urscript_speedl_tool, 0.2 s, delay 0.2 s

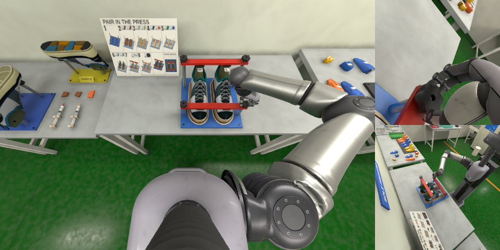R 285 519 348, 0 100 0, 100 0 -9, 25, tips 4 20 103, 21 58 105, 4 58 105, -8 37 47. Base. Head 0 66. Camera 1447, 0 91 41, 100 0 0

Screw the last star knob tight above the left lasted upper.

speedl(in_tool([0.000, 0.000, 0.000, 0.00, 0.00, 0.00]), a=5)
rq_move(150)
set_thumb([0.000, -0.019, 0.000])
set_index([0.002, 0.019, 0.001])
set_middle([-0.003, 0.013, 0.002])
set_ring([0.000, 0.000, 0.000])
set_base([0.000, 0.000, 0.00])
set_head([0.00, 0.00])
